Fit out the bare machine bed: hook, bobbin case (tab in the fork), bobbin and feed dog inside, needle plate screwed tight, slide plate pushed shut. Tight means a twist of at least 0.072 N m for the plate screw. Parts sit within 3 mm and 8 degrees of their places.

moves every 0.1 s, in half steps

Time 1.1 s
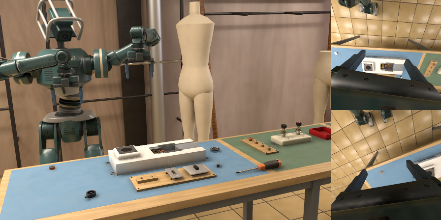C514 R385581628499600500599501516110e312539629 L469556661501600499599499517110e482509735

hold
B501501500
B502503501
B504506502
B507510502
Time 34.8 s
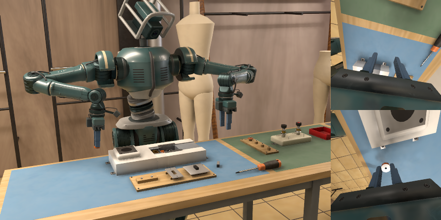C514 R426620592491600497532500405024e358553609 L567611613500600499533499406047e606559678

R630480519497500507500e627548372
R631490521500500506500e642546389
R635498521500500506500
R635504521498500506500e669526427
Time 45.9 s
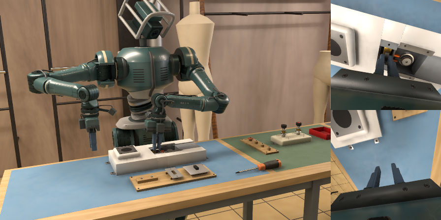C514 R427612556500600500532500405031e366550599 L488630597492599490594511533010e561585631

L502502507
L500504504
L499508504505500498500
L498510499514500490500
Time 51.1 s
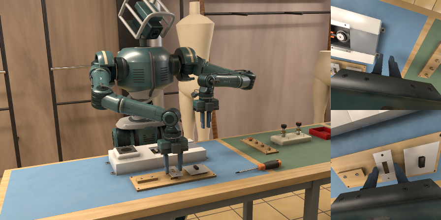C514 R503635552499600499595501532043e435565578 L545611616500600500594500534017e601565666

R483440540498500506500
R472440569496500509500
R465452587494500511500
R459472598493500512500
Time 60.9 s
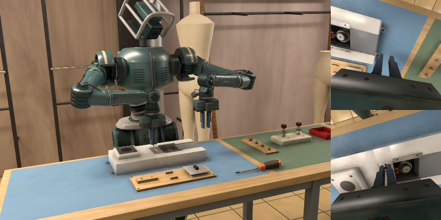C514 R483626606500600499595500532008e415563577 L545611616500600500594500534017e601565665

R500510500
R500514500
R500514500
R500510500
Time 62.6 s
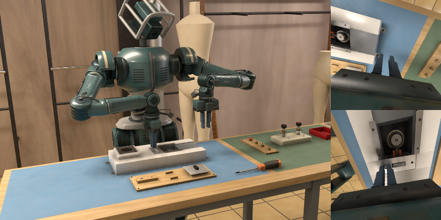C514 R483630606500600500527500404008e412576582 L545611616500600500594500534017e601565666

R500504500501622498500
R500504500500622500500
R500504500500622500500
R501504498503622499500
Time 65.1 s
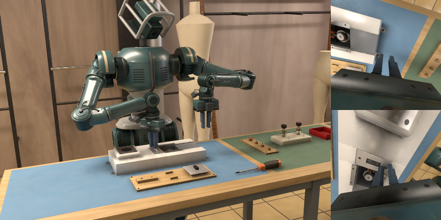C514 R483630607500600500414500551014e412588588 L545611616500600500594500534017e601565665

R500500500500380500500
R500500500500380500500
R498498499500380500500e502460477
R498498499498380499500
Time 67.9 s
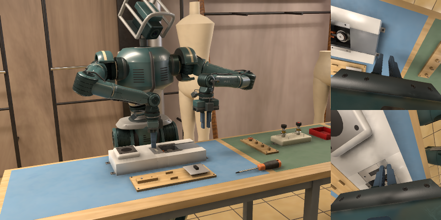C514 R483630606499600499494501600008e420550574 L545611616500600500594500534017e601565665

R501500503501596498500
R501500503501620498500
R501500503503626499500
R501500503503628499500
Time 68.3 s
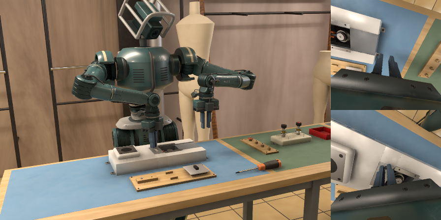C514 R483630606500600499565501576008e418554575 L545611616500600500594500534017e601565665

R501500503501628498500
R501500503501626498500
R501500503503626499500
R501500503503628499500e490524505
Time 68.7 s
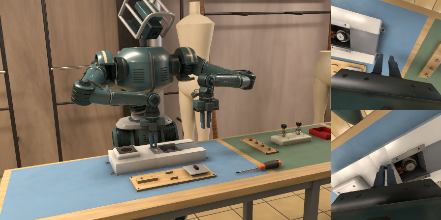C514 R483630606499600499600501497008e417560576 L545611616500600500594500534017e601565665

R501500503501628498500
R502500501501626498500
R502500501501626498500
R502500501501626498500
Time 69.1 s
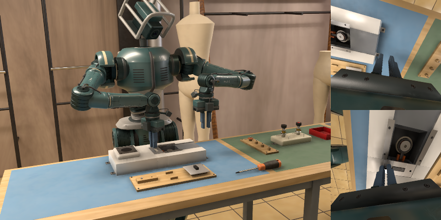C514 R483630606499600500559500420008e415565577 L545611616500600500594500534017e601565665

R502500501501628498500
R502500501501628498500
R502500501501626498500
R502500501501626498500
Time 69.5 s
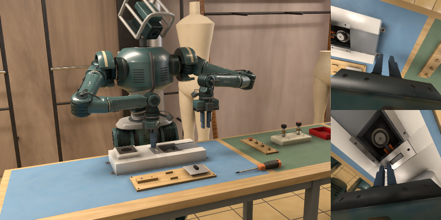C514 R483630607499600500474500404008e413572580 L545611616500600500594500534017e601565665

R502500501501626498500
R502500501501626498500e494530515
R500500500501626498500
R500500500501626498500
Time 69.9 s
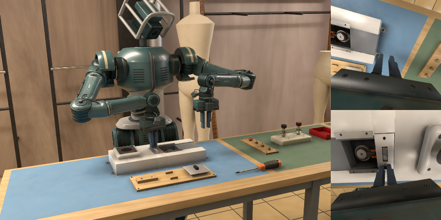C514 R483630607499600500413499450008e412579583 L545611616500600500594500534017e601565665

R500500500501628498500
R501500498500626500500
R501500498500624500500
R501500498501624498500
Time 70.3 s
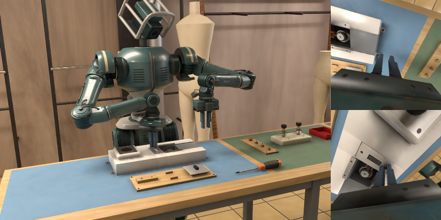C514 R483630607499600500412500548008e412587588 L545611616500600500594500534017e601565665

R501500498501616498500
R501500498500576500500
R501500498500530500500
hold
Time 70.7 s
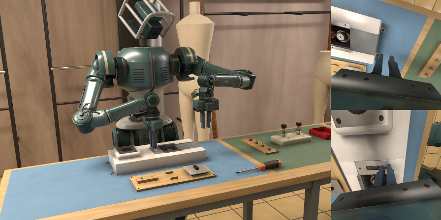C514 R483630607499600500451500587008e412592592 L545611616500600500594500534017e601565665

hold
R501500498500498500510
R501500498500498500506
hold
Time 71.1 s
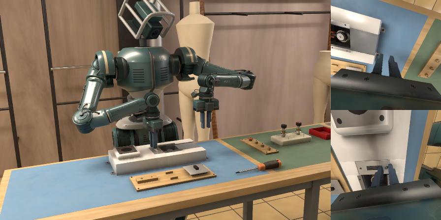C514 R483630606500600500451500587014e412592592 L545611616500600500594500534017e601565665

hold
R499500502498474499500e498486489
R499500502498426499500
R500500500500390500500
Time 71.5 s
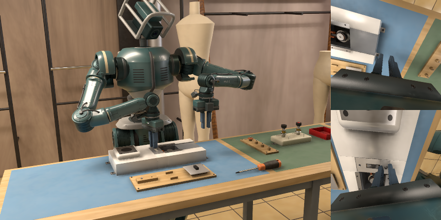C514 R483630607500600499432501573014e412589589 L545611616500600500594500534017e601565665

R500500500499378502500
R500500500499376502500
R500500500499376502500
R500500500500376500500
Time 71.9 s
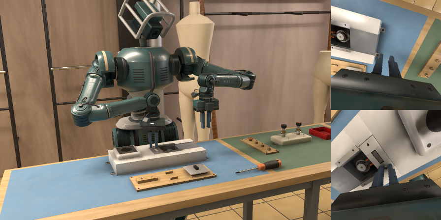C514 R483630607499600500400499494014e412582585 L545611616500600500594500534017e601565665

R500500500500374500500
R500500500500374500500
R500500500500376500500
R500498500499376502500
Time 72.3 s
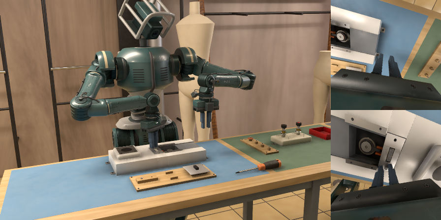C514 R483630607500600500443500418014e413575581 L545611616500600500594500534017e601565665

R500498500497376501500e508462484
R502500501500376500500
R500500500500376500500
R500500500500376500500
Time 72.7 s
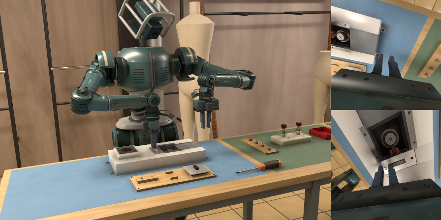C514 R483630606500600500528500404014e414568578 L545611616500600500594500534017e601565665

R499500502500376500500
R499500502499376502500
R500500500499376502500
R500500500500376500500
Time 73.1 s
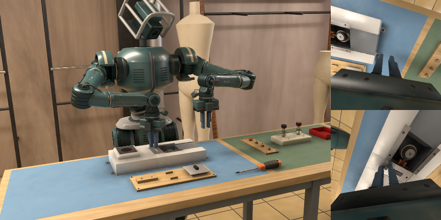C514 R483630607499600499593500462014e416562577 L545611616500600500594500534017e601565665

R500500500500376500500e509466493
R500500500500376500500
R500500500500376500500
R500500500499376502500
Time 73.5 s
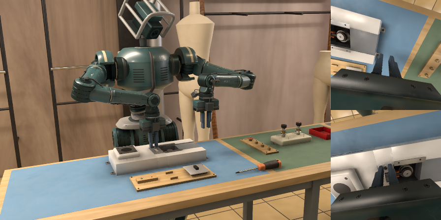C514 R483630607500600500587500549014e418556575 L545611616500600500594500534017e601565665

R500498500499376502500
R500500500500376500500
R500500500500376500500
R499500502500402500486
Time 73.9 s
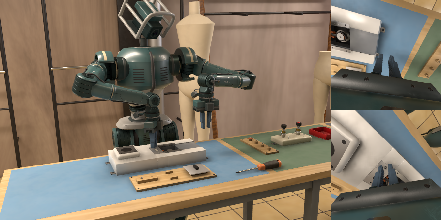C514 R483630606500600500517500599014e420551575 L545611616500600500594500534017e601565665

R500500500500450500500
R500500500
hold
R501500503500528500500
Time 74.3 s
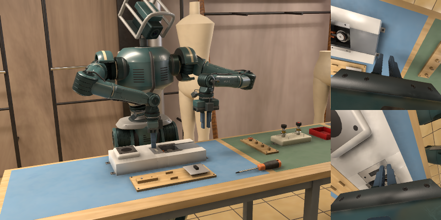C514 R483630606500600500495500600008e420549574 L545611616500600500594500534017e601565665

R501500503500574500500
R501500503500610500500e491520501
R501500503501624498500
R501500503501628498500
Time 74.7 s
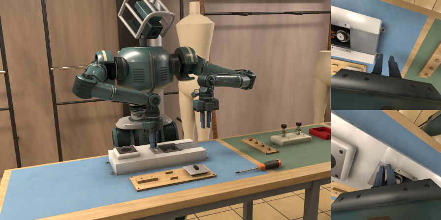C514 R483630606499600499558501582008e419553575 L545611616500600500594500534017e601565666

R501500503501626498500
R501500503503626499500e490522503
R501500503503628499500
R501500503501628498500
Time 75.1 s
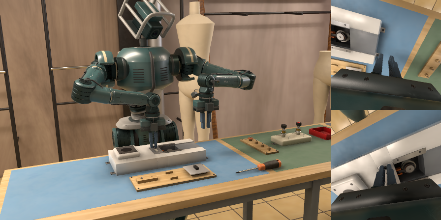C514 R483630606499600499600501506008e417558576 L545611616500600500594500534017e601565665

R501500503501626498500
R501500503501626498500
R502500501501626498500
R502500501501626498500
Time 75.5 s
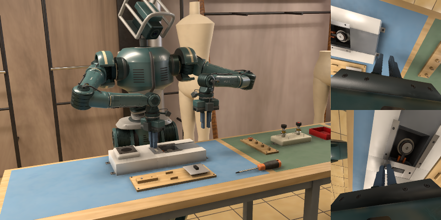C514 R483630606499600499566500425008e415565577 L545611616500600500594500534017e601565665

R502500501501626496500
R502500501501626498500
R502500501501628498500
R502500501501628498500
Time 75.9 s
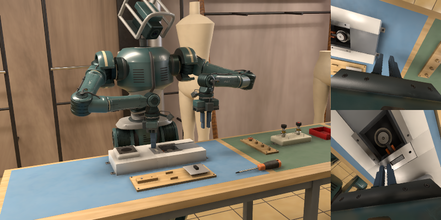C514 R483630606499600500483499401008e413571580 L545611616500600500594500534017e601565665

R502500501501626498500
R502500501501626498500e495530513
R502500501501626498500
R500500500501626498500
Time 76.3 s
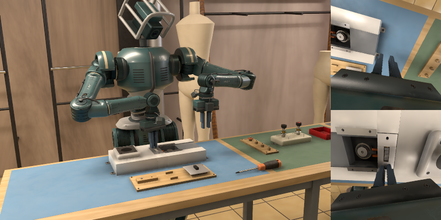C514 R483630607499600499412499452008e412578583 L545611616500600500594500534017e601565665

R500500500501626498500
R501500498501626498500
R501500498501624498500
R501500498501624498500
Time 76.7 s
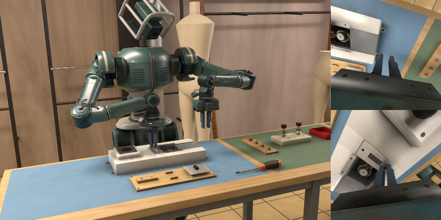C514 R483630607500600500408500539008e412586587 L545611616500600500594500534017e601565665

R501500498501626498500
R501500498500598500500e501526520
R501500498500550500500
hold
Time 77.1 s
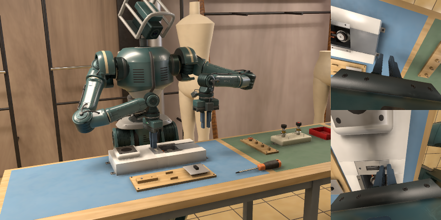C514 R483630607500600500452500588008e412592591 L545611616500600500594500534017e601565665

hold
hold
R501500498500500500510
R501500498500500500506
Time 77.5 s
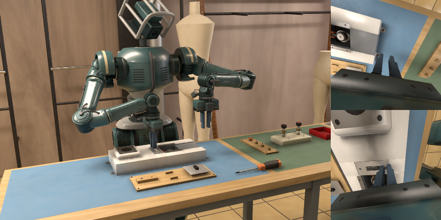C514 R483630607500600500453500589012e412592591 L545611616500600500594500534017e601565665

hold
hold
R499500502500474500500
R499500502500430500500
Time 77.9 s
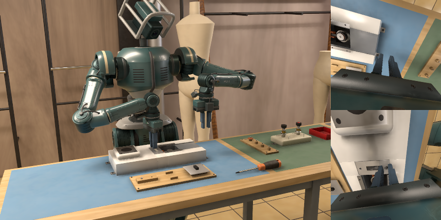C514 R483630606500600500452500588014e412591591 L545611616500600500594500534017e601565665

R500500500500396500500
R500500500500386500500
R500500500499384502500
R499500502499384502500
